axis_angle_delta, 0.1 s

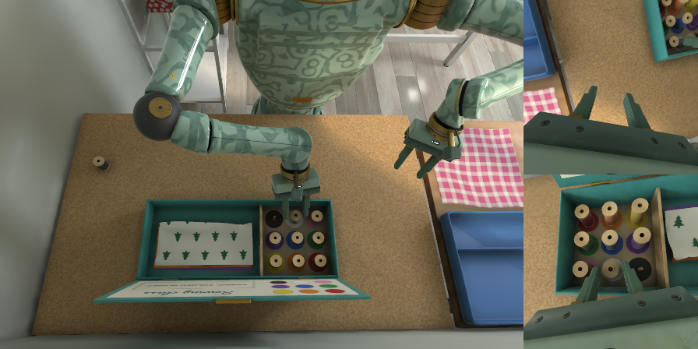R 500 -35 55, 52 10 -85, 18 -98 0, 39. L 411 243 143, 34 -17 -93, -43 -90 1, 48. Base. Camera 706 -149 842, -37 3 -93, 1 100 3

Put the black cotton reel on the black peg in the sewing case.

right position: -0.4 0.0 1.4
left position: 0.0 0.0 0.0
base: 0.0 0.0 0.0
